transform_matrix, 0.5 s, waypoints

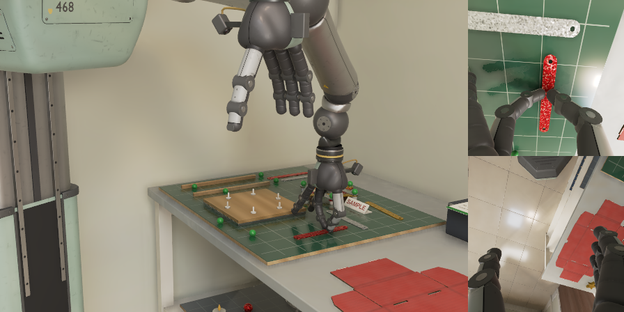R 513 -21 357, 0 0 -100, 0 100 0, 126, tips 0 -75 145, 23 74 147, 0 74 147, -23 74 147. L 377 442 28, 1 0 -100, 90 -43 1, 1, tips 0 10 145, 23 -95 135, 0 -8 146, -23 -98 134. Base. Camera 948 -688 487, -58 78 -24, 81 59 0
right matrix: -1.000 0.000 -0.002 0.513 0.000 1.000 -0.002 -0.021 0.002 -0.002 -1.000 0.357; gripper: 0.126; thumb: 0.000 -0.075 0.145; index: 0.023 0.074 0.147; middle: 0.000 0.074 0.147; ring: -0.023 0.074 0.147
left matrix: 0.431 0.903 0.007 0.377 0.903 -0.431 -0.002 0.442 0.001 0.007 -1.000 0.028; gripper: 0.001; thumb: 0.000 0.010 0.145; index: 0.023 -0.095 0.135; middle: 0.000 -0.008 0.146; ring: -0.023 -0.098 0.134
base: 0.000 0.000 0.000

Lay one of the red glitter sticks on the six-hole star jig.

right matrix: -1.000 0.000 -0.001 0.513 0.000 1.000 -0.001 -0.021 0.001 -0.001 -1.000 0.357
left matrix: 0.431 0.902 0.006 0.376 0.902 -0.431 -0.001 0.443 0.001 0.006 -1.000 0.041; gripper: 0.000; thumb: 0.000 0.007 0.143; index: 0.023 -0.091 0.138; middle: 0.000 -0.003 0.144; ring: -0.023 -0.097 0.135
